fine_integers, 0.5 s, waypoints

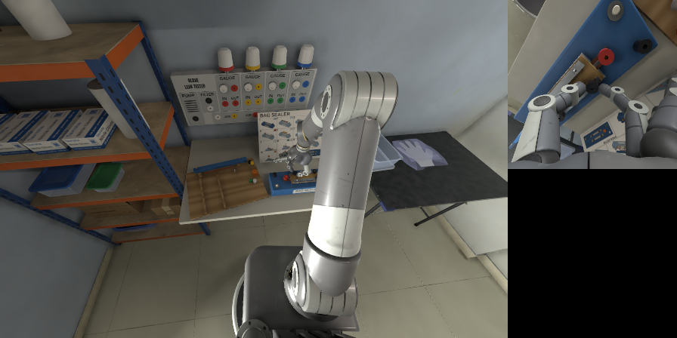R 578 -55 946, 0 0 -100, 67 74 0, 22, tips 0 -24 176, 30 124 157, 0 21 178, -30 125 157. Base. Camera 15 158 1683, 61 1 -79, 2 -100 0
57766,-5490,94627,11237,29329,-80,2167,0,-2402,17568,3035,12436,15705,0,2095,17771,-3034,12453,15702,0,0,0

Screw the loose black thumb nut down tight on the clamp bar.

57811,-5512,94632,24615,19467,-26,355,0,-971,17089,3034,10936,16816,0,-17,16984,-3034,10997,16856,0,-1,-1
